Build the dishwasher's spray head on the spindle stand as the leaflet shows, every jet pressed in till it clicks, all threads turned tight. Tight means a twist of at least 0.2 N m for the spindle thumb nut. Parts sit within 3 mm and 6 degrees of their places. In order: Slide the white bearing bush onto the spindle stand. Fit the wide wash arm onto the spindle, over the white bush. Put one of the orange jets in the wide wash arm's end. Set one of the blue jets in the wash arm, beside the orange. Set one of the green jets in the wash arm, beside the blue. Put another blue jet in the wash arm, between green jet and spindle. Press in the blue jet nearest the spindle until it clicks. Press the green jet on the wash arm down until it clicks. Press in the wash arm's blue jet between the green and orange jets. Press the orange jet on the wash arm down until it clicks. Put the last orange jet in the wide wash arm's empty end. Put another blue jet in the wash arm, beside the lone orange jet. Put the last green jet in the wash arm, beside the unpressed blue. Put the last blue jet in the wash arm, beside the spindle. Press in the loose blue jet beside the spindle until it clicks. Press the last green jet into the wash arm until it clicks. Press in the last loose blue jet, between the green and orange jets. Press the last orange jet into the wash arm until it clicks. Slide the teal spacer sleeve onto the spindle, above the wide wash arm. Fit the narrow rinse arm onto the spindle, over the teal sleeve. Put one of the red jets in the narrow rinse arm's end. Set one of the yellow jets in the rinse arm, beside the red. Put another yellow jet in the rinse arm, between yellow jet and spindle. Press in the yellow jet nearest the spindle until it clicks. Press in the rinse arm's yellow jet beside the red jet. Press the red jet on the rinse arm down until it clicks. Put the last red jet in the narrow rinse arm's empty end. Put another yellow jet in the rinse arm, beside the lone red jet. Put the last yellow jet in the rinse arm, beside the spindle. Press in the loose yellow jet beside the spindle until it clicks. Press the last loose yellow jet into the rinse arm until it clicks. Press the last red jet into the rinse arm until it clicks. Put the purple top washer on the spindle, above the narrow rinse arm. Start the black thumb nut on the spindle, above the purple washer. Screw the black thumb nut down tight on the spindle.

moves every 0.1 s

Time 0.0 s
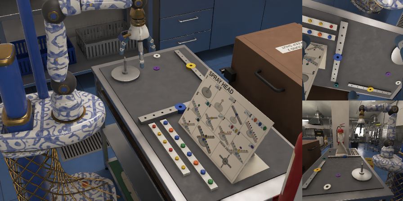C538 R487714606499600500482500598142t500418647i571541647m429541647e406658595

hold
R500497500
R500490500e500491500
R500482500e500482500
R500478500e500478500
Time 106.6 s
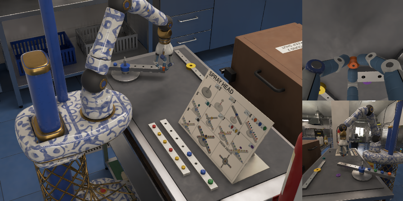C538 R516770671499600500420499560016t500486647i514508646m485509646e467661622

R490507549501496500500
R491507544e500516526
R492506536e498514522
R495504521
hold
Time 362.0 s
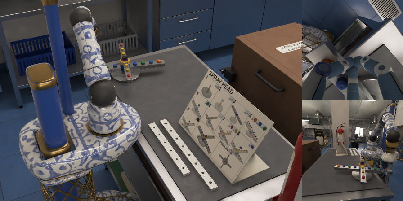C538 R422784694500600501575500566000t500494647i507505647m493505647e425679623

R500499489500493500500
R501499489500492500500
R501500488499492500500
R501500489499493500500
R501500491500494500500
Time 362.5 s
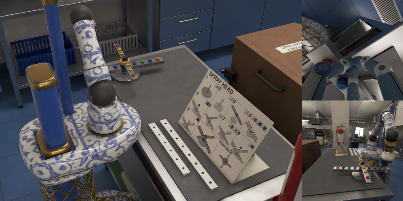C538 R422784688500600500565500576000t500494647i507505647m493505647e427675620

R501500493500496500500
R501500495500497500500
R501500496500497500500m504497498
R502500496499497500500t500503498
R502499496499497500500
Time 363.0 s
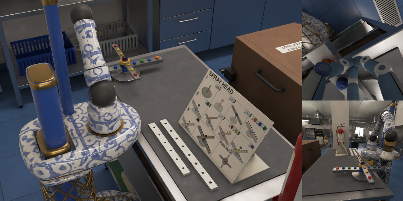C538 R423784685500600500560500580000t500494647i507505647m493505647e428673619

R501499496500498500500
R500500496500498500500
R500499496500497500500
R500495500
R498489504i495498497
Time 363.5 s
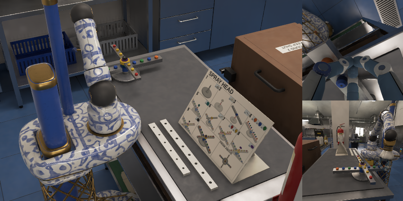C538 R423782684500600500557500582000t500494647i506505647m493505647e428672618

R498482505
R498477503
R499484501
R500494500
hold
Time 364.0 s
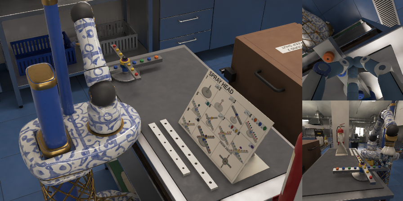C538 R422775686500600500557500582000t500494647i506505647m493505647e429670616

hold
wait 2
R500500501
R499500501
hold
hold
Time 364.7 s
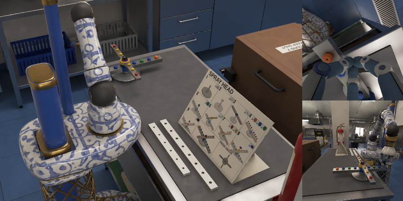C538 R422775686500600500557500582000t500494647i506505647m493505647e429670616

hold
R501488498t500501498i498499498m502499498
R501476496t500490500i507504500m493504500
R502470491t500482499i517510500m483510500e501486484
R503468487t500476500i520512500m481511500
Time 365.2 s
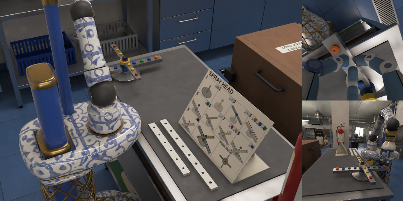C538 R422765683500600500557500582022t500481646i516510647m484510647e429666611

R503468485t500483500i515509500
R504471485i508504500
R502481491t500498500
R501494497i501500500
hold
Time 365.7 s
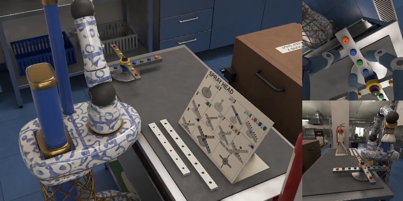C538 R424755679500600500557500582047t500468646i527516647m473516646e432660603

Rt500501500i499499500m500499500
hold
hold
hold
hold
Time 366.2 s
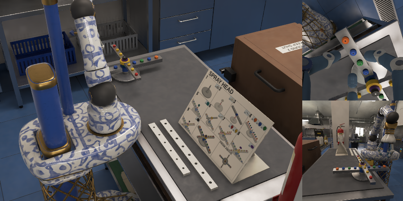C538 R424755679500600500557500582045t500469646i526516646m473515646e432660604

hold
hold
hold
hold
hold
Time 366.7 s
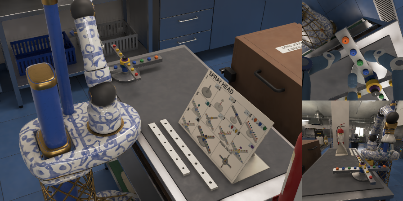C538 R424755679500600500557500582045t500469646i526516646m473515646e432660604

done
